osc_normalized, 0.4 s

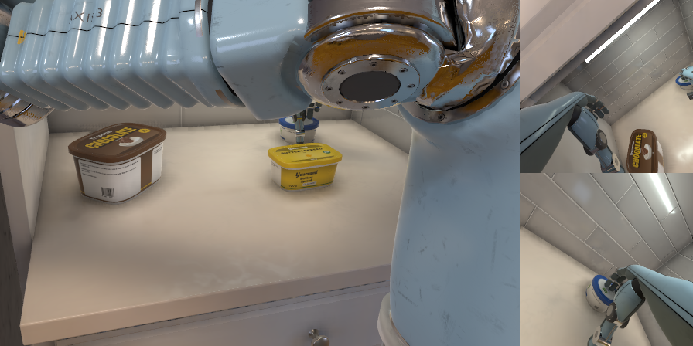R 716 -92 949, 8 -11 -99, 93 -36 11, 108, tips 16 26 127, 24 154 125, 6 154 125, -11 152 123, -28 154 105. L 514 301 1251, 0 0 -100, -100 0 0, 108, tips 16 -23 126, 25 -155 127, 7 -155 127, -11 -156 122, -28 -156 103. Camera -215 353 1284, 85 -33 -41, -33 -94 7

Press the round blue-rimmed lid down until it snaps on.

[0.016, -0.004, 0.100, 0.000, 0.000, 0.001, -1.00, 0.000, -0.024, -0.006, 0.004, 0.016, 0.011, 0.001, 0.017, 0.009, 0.000, 0.025, 0.001, -0.001, 0.012, -0.013, 0.000, 0.002, 0.000, 0.000, 0.000, 0.001, -1.00, 0.000, 0.000, 0.000, 0.000, 0.000, 0.000, 0.000, 0.000, 0.000, 0.000, 0.000, 0.000, 0.000, 0.000, 0.000]
